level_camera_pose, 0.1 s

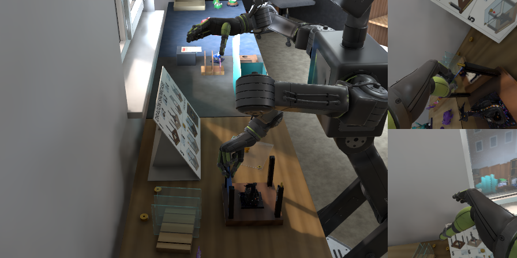R 28 477 1237, -50 47 -72, -86 -35 37, 96, tips 15 -12 123, 21 106 124, 4 106 125, -13 107 122, -28 104 102. L 94 814 994, -11 88 -47, 99 13 1, 0, tips 15 -40 124, 24 -51 125, 6 -53 125, -10 -43 56, -22 -42 51. Camera 1754, -1 54 84, 100 2 0
R507619559450547428414465537096t500500500i500500500m500500500r500500500l500500500 L523703498489588453599513501000t500500500i500500500m500500500r500500500l500500500

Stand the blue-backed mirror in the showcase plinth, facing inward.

L523704499489588454599513501000t508462477i493524486m499517490l501501501
